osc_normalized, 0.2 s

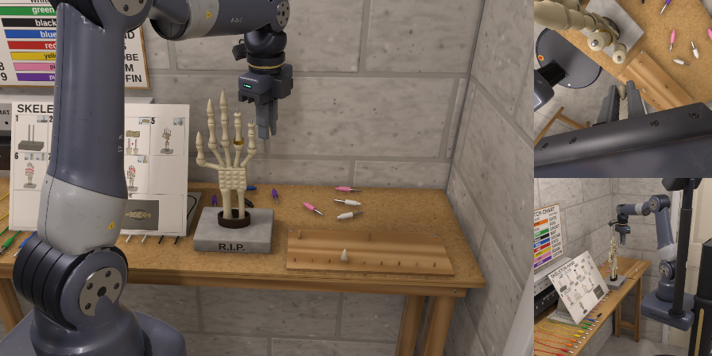R 492 -130 281, 0 -1 -100, 95 -30 1, 14. Base. Camera -329 -404 674, 82 28 -50, 31 -95 -1

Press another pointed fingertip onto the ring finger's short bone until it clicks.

[0.041, 0.174, 0.234, -0.010, -0.005, 0.092, 1.00, 0.000, 0.000, 0.000]
